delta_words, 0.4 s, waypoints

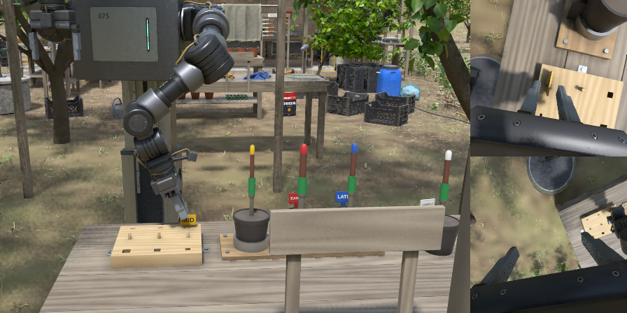R -494 102 1440, 0 100 0, 99 0 -13, 110. L -139 509 1305, 37 93 6, 8 3 -100, 29. Base. Camera 588, 0 26 97, 100 0 0

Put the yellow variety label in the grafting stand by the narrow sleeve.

R right 1 L right 1 down 24 tipaway 0 B500500500
